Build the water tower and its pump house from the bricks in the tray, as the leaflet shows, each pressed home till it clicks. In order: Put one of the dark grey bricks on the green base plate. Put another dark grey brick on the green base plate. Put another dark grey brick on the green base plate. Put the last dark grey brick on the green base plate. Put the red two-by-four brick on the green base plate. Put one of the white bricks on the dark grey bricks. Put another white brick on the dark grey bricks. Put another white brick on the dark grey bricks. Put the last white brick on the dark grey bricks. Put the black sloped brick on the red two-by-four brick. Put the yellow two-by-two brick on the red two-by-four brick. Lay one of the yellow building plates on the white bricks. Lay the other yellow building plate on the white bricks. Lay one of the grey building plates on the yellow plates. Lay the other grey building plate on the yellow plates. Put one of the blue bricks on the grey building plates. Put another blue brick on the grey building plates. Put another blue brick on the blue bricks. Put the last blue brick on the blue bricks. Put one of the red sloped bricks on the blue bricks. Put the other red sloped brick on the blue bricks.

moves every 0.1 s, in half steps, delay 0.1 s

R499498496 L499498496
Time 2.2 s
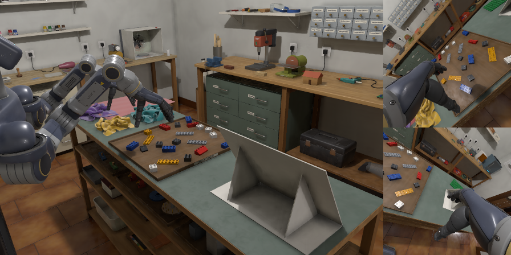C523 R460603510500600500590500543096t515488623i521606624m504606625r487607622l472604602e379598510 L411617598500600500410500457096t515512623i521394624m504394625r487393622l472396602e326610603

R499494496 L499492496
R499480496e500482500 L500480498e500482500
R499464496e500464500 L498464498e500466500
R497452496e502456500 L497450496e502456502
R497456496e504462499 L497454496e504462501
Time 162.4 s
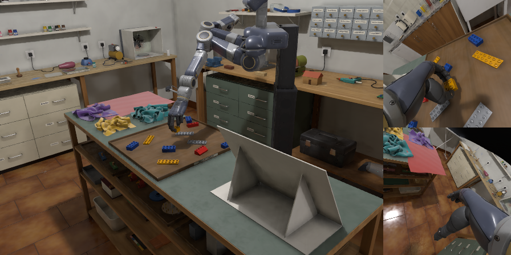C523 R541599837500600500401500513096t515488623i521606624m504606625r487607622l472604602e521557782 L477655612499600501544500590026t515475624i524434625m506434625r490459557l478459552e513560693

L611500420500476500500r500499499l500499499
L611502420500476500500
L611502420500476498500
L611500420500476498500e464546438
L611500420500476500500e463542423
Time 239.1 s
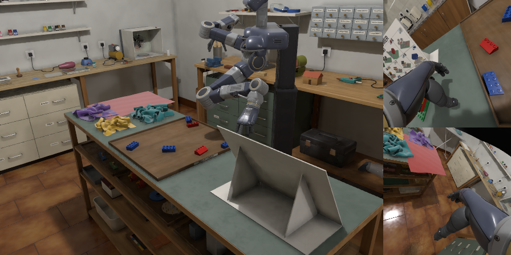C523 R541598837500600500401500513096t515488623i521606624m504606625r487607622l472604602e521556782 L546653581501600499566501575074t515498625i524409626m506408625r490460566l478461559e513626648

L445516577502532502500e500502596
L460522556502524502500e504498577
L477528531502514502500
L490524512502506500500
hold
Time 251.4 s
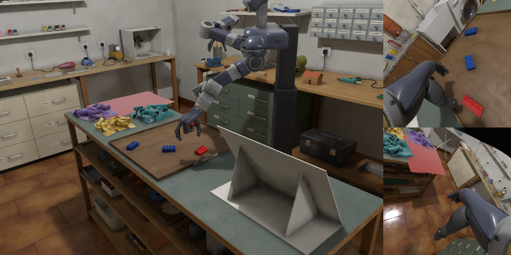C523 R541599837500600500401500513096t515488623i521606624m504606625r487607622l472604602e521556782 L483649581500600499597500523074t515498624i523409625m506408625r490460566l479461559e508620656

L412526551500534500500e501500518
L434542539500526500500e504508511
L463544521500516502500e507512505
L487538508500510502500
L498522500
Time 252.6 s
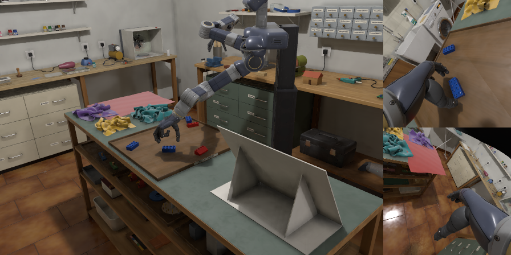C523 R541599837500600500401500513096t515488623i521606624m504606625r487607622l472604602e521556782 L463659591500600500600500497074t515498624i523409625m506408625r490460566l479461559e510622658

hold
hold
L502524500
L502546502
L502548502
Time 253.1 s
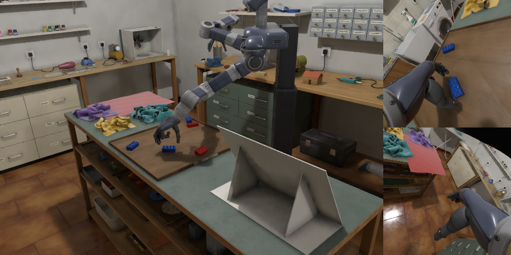C523 R541599837500600500401500513096t515488623i521606624m504606625r487607622l472604602e521556782 L464664591500600500600500497074t515498624i523409625m506408625r490460566l479461559e511624659

L500536500t500496500i500504500m500504500
L502520500t500495500i500505500m500505500
L502506500502500502500t500495500m500505500
Lt500495500i500505500m500505500
L502498500500500500500t500495500i500505500m500505500
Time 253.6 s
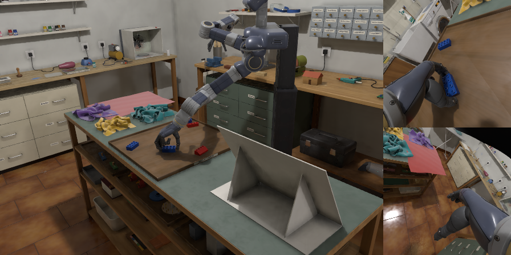C523 R541598837500600500401500513096t515488623i521606624m504606625r487607622l472604602e521556782 L463670591500600501600500497064t515492624i523414625m506414625r490460566l479461559e512626658

Li500505500m500505500
Lt500499500i501500500m500501500
Lt500488500i500505500m500505499r500500499l500500499
Lt501476497i499510499m500509498r500500497l500500497
Lt502469495i499514499m500514497l501500497
L502496500t502471495r500500497
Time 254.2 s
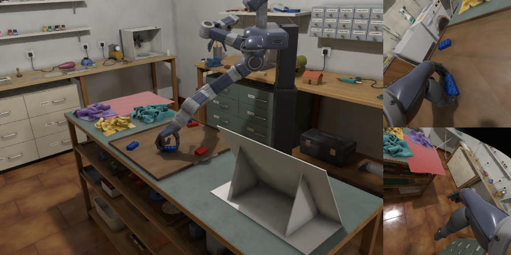C523 R541598837500600500401500513096t515488623i521606624m504606625r487607622l472604602e521556782 L464670591500600500600500497058t515489624i524416625m506416625r490460564l479461557e513626658

L502472500t502470494i499516498m500516496r500500497l501499498e490486502
L506444499500496500500m500516497l500500498e484476503
L519416490500484500500r500500497l500500498e481468506
L537404479500474500500r500500497l500500498e480466502
L568422459500466500500e486478492
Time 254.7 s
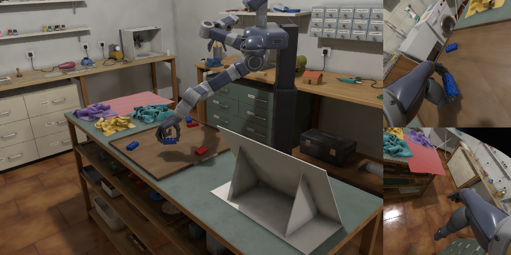C523 R541598837500600500401500513096t515488623i521606624m504606625r487607622l472604602e521556782 L467653589500600500600500507058t515489624i524417625m507417625r490460560l479460554e509620659

L597452441500460500500r500499497l500499498e492490479
L611478432502456500500e498498470
L615494430502454500500e502504465
L615500430500454500500r499499499l500499499e503504461
L615500430500452498500e504502457
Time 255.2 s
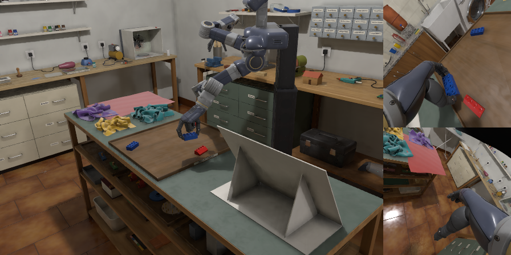C523 R541599837500600500401500513096t515488623i521606624m504606625r487607622l472604602e521556782 L496647572499600500588501547058t515489624i524417625m507417625r490459557l478459552e508619651

L615500430500450498500e505500452
L615500432500448500500t503470495r500498499e507498448
L615500432500448500500e508496444
L613500430500448498500e511494441
L613500432500448498500e515492438
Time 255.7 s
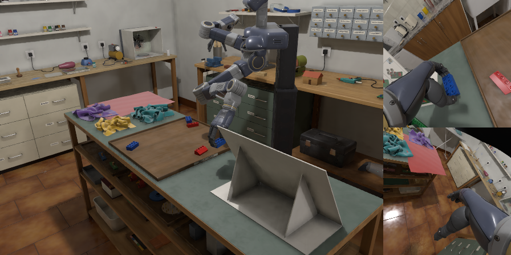C523 R541598837500600500401500513096t515488623i521606624m504606625r487607622l472604602e521556782 L527647553500600501556500583058t516490624i524417625m507417625r490457556l478458551e510618635

L613498432500450500500e518490435
L613500432500450500500e524490432
L615500432498450498500e528488432
L615498432498452498500e534484431
L613498432500454498500e540482429
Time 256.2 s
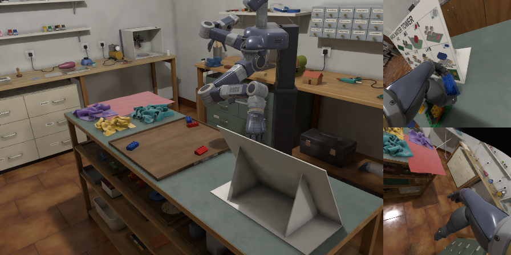C523 R541598837500600500401500513096t515488623i521606624m504606625r487607622l472604602e521556782 L558647534499600501512499599058t516490624i524417625m507417625r490457556l478458551e518615616

L611498430500458498500e548484430
L609500433498460498500e553484433
L599502441498466498500
L582506450498474500500
L557510465498482500500
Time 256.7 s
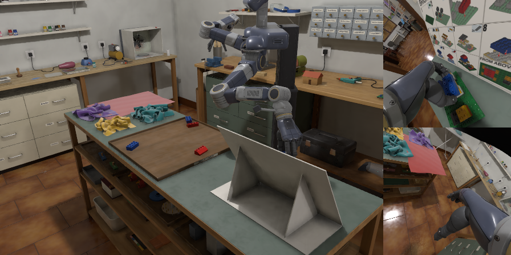C523 R541598837500600500401500513096t515488623i521606624m504606625r487607622l472604602e521556782 L585648517499600501478499598058t516490624i524417625m507417625r490457556l478458551e532610598

L533514480498490498500
L515510491
hold
L502498502500500500500
hold
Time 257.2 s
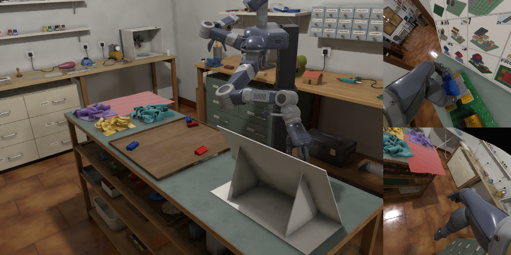C523 R541598837500600500401500513096t515488623i521606624m504606625r487607622l472604602e521556781 L590650514500600500473500596058t516490624i524417625m507417625r490457556l478458551e535611596

hold
L500502502
L501506504
L503510504
L502512502
L504516501
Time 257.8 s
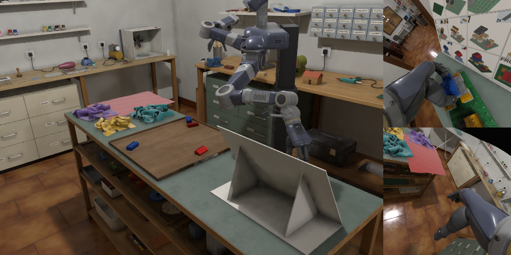C523 R541598837500600500401500513096t515488623i521606624m504606625r487607622l472604602e521556781 L590652514500600500473500596058t516490624i524417625m507417625r490457556l478458551e535612597

L504518501
L504516501
L502512502
L502510502
L500508502e496498501
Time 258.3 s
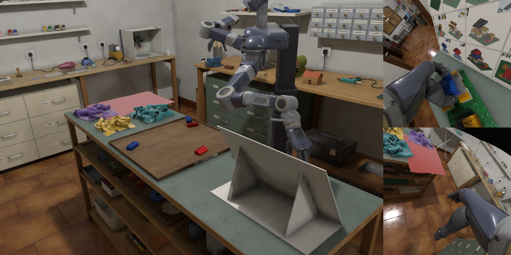C523 R541598837500600500401500513096t515488623i521606624m504606625r487607622l472604602e521556781 L590656514500600500473500596058t516490624i524417625m507417625r490457556l478458551e536614597

L500508502
hold
hold
L502510500507500503500t502465492i498518498m499517496
L502514498511500504500t502464492
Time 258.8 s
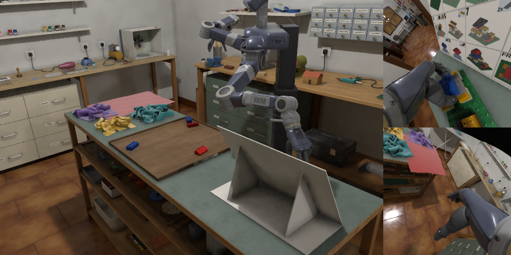C523 R541599837500600500401500513096t515488623i521606624m504606625r487607622l472604602e521556781 L590656514500600500473500596058t516490624i524417625m507417625r490457556l478458551e536613597

L502518500509500502500
L502522500
L500526502498500498500
L501528504493500497500
L501530506491500498500
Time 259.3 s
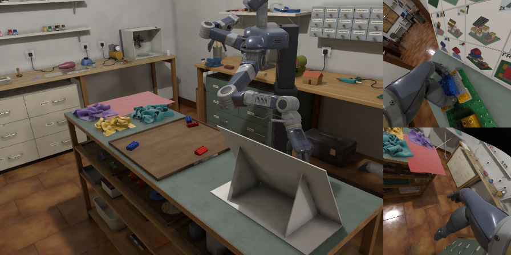C523 R541599838500600500401500513096t515488623i521606624m504606625r487607622l472604602e521556782 L590657514500600501473499596057t516490624i523418625m506418625r490457556l478458551e536614597

L501528506493500497500
L501528504
hold
hold
L502512502t502466493i499518498
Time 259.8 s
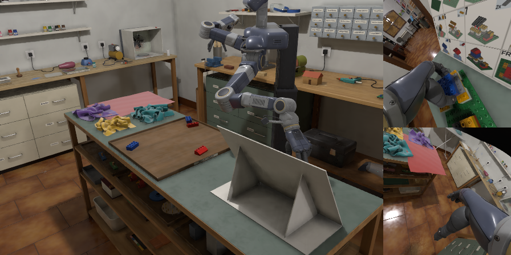C523 R541599838500600500401500513096t515488623i521606624m504606625r487607622l472604602e521556782 L590657515501600496473504596057t515489624i523417625m506417625r490457556l478458551e535615599

L502502502t501475496i499513499m500513498
L502500502500500500500t500492500i500505500m500505500
Lt500501500i500499500m500499500
Lt500502500i500498500m500498500
Lt500502500i500497500m500497500
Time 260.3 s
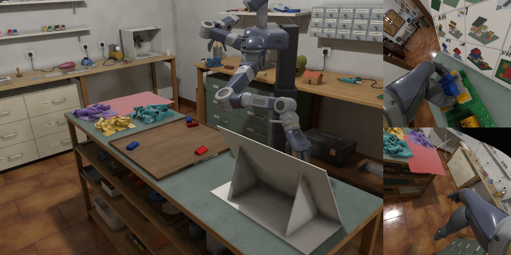C523 R541598837500600500401500513096t515488623i521606624m504606625r487607622l472604602e521556781 L590657515501600497473503596061t516491624i524415625m506415625r490457556l478458551e534615599

Lt500504500i500496500m500496500
Lt500507500i500493500m500493500r500502504l500501501
Lt500505500i500496500m500496500l501502505
Lt500502500i500499500m500499500r500502507l500501504
Li500502500m500502500r500500504l500501503
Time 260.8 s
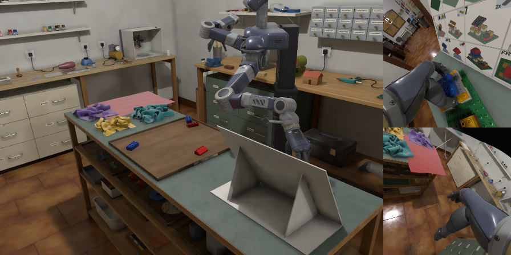C523 R541598837500600500401500513096t515488623i521606624m504606625r487607622l472604602e521556781 L590657515501600497473504596074t515497624i524409625m506408625r490459559l479460554e534615599

L500494502t500499500r500500504l500500502
L496474509r500500502
L488454523m500499500r500500502l500500502e477480506
L468456557m500499500r500500502e453490533
L448470589500502500500i500499500l500500502e436508563
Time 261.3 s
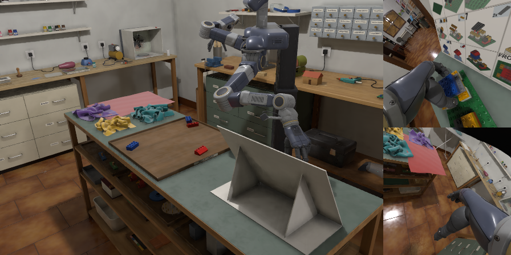C523 R541598837500600500401500513096t515488623i521606624m504606625r487607622l472604602e521556781 L588651518501600496473504596072t515497624i524410625m506410625r490459564l478460557e529613602

L437484608r500501501e433520586
L432496615502502502500l501500501e437524599
L432500615504502501500e445524610
L434500614504502501500l501501501e451522621
L434500614e462516631
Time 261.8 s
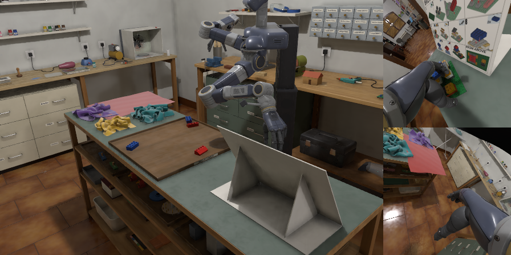C523 R541598837500600500401500513096t515488623i521606624m504606625r487607622l472604602e521556781 L570648548501600496475504597072t515497624i524409626m506409625r490460566l479460559e513620631

L432502615502504502500e472512644
L432502615e486504655
L432500616504502499500e503496666
L432500615504502499500e523486675
L432500615502504502500e548474678
